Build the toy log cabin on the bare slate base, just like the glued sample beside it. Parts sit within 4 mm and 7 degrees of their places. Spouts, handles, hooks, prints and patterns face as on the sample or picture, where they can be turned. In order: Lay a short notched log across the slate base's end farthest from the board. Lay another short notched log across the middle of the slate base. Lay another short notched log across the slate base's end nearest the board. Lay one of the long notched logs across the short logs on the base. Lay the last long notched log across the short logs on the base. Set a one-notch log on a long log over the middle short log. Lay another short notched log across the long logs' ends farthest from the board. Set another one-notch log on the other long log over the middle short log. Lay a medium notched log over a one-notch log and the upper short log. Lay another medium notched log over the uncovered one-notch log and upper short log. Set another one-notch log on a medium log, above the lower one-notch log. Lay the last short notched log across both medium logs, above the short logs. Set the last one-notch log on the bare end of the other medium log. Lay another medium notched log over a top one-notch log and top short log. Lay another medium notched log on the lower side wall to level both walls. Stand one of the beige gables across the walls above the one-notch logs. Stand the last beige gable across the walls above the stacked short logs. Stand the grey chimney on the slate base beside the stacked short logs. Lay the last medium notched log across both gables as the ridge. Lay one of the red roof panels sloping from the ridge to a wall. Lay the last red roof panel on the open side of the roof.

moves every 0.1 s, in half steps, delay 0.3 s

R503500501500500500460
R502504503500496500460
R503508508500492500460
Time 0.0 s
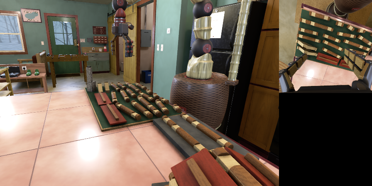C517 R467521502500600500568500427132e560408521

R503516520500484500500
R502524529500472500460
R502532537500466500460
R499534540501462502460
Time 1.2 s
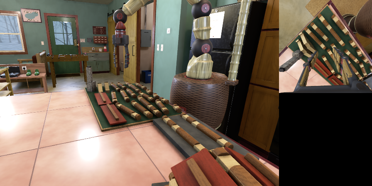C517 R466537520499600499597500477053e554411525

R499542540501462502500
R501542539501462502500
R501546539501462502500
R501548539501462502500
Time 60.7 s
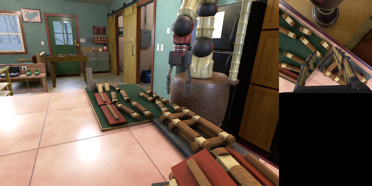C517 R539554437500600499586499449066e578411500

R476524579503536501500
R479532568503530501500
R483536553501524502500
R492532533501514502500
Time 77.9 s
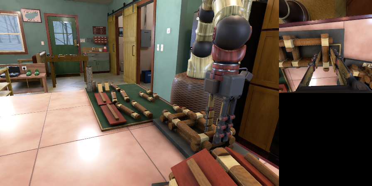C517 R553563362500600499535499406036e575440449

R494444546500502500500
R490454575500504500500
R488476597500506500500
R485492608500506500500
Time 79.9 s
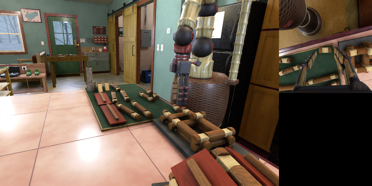C517 R542564438500600499520499402069e576415495

hold
R501512502
R501526502
R501536502
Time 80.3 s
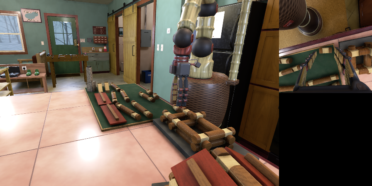C517 R541565439500600500520500402069e575415494

R499538503498500501460
R499530503498500501460
R500518504500500500460
hold
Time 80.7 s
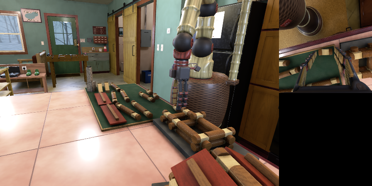C517 R542571438500600500520500402069e573417491

R502502503500500500460
R501500502497500499460
R499500503497500499490
R499502503500500500490
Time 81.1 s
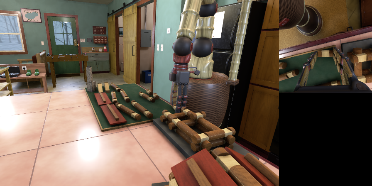C517 R542574439500600500520500402055e572419489

R499502503500500500490
hold
hold
hold
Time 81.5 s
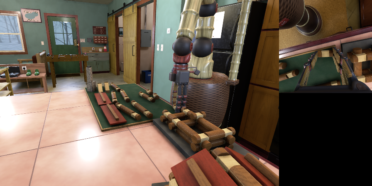C517 R542574439500600499520499402055e572419489

hold
R501488502
R500470500500502500500
R496442490500510500500
R495424480500518500500
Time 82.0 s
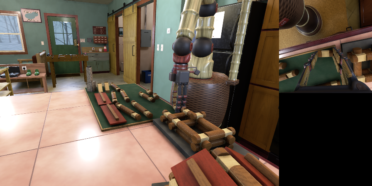C517 R542574438500600499520499402054e572419489

R493424466500528500500
R491440459500534500500
R489456455500538500500
R489466455500538500500
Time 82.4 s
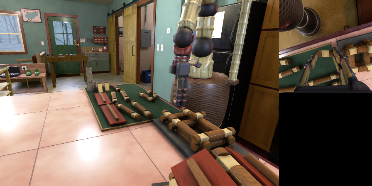C517 R541563436499600499513499401054e576415494

R490474457500536500500
R490480457498536501500
R490486457498538501500
R490488457498538501500
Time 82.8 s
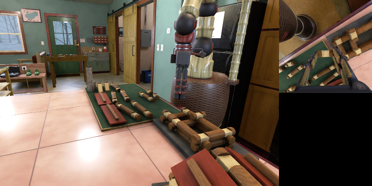C517 R539552427499600499486499401054e577413494

R490492457500536500500
R490496457500536500500
R490498457499536503500
R490500457499536503500
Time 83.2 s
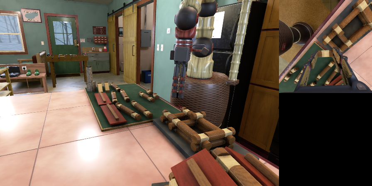C517 R537548417499600500460499408054e575414489

R492502458498538501500
R491506459500538500500
R490510457500536500500
R490514457500536500500
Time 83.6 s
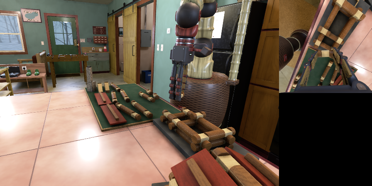C517 R535548407498600501437499423054e573417482

R490518457498536501500
R492522460498536501500
R493528466498530501500
R494530475498522501500
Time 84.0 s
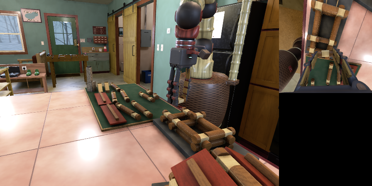C517 R533550397499600502418500443054e570422474

R495526489498512501500
R498520497498506501500
R499512503
R499508503
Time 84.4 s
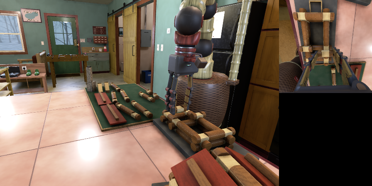C517 R531555389499600502407500462054e568427467

hold
hold
hold
R502506503
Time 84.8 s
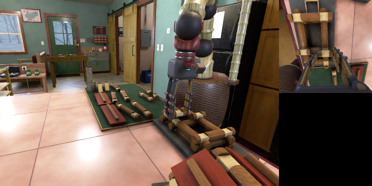C517 R531558388498600502406499465054e567429465

R502512503
R500520504502500499500
R499522503
R499518503
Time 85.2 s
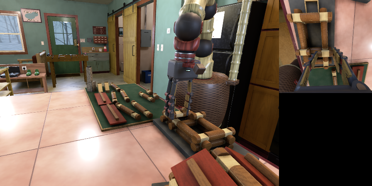C517 R531559388498600502406499465054e567429465

R499512503
R499506503
hold
hold
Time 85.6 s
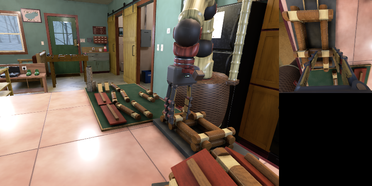C517 R530563388499600503406500465054e566431463

R501502502500500500512
hold
R500502504
R500502504
hold
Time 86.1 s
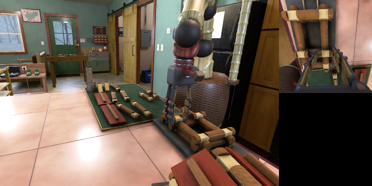C517 R530563388499600503406500465054e566432463

hold
hold
hold
R501488502
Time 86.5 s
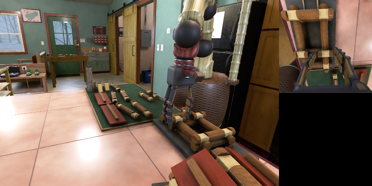C517 R531564388499600503406500465066e566432463

R501470502500500500472
R499440503
R494424513
R477430538500498500500
R458454569499496498500
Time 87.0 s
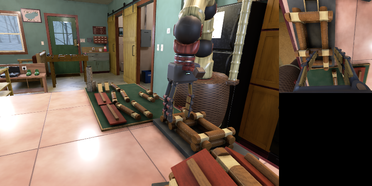C517 R531559388499600503406500465066e567430464

R444480584499494498500
R440502589499494498500
R443520590500494500500
R444526587500494500500
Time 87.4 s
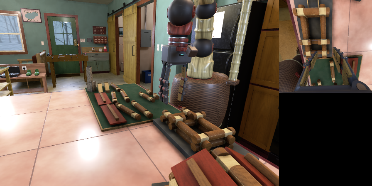C517 R524546397499600502407500463053e567423473

R445532586500494500500
R445536586498496501500
R448542582498496501500
R452544577500496500500
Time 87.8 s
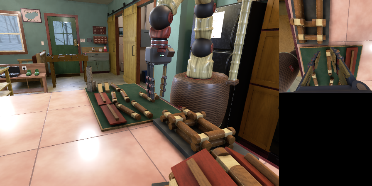C517 R512550415500600501409500459038e563420482

R462548564500496500500
R472544546
R484532524
R495522510
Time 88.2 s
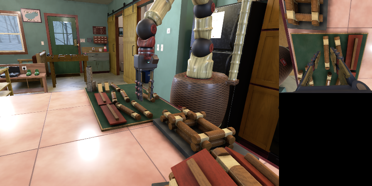C517 R501559432500600500410500456038e557421488

R500512504
R502506503
R501502502
hold
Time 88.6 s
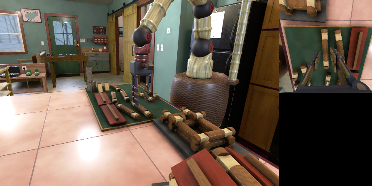C517 R498565436500600499410500455038e553424488

hold
R499512503
R499524503
R500534504
R501536502500500500462
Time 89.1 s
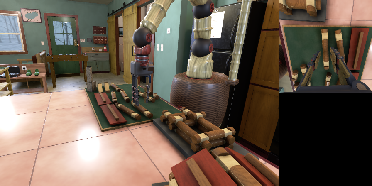C517 R498566436500600500410500456038e553424488

R502530503
R501520502
hold
hold
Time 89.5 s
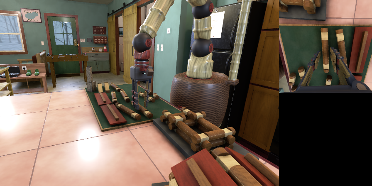C517 R498572436500600500410500456038e550427485

R500500504
hold
hold
hold
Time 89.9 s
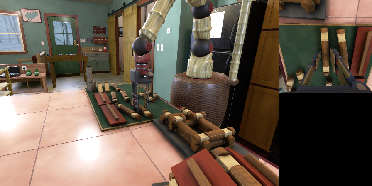C517 R498574436500600500410500456031e549428484

R501488502
R503472501
R508448490
R517432478
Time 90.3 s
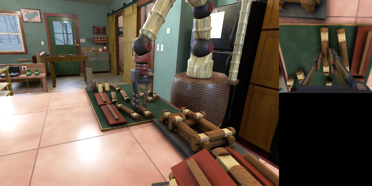C517 R498574436500600500410500456025e549428485

R530434453500502500500
R542448431500504500500
R548462418500504500500
R550468414499504498500
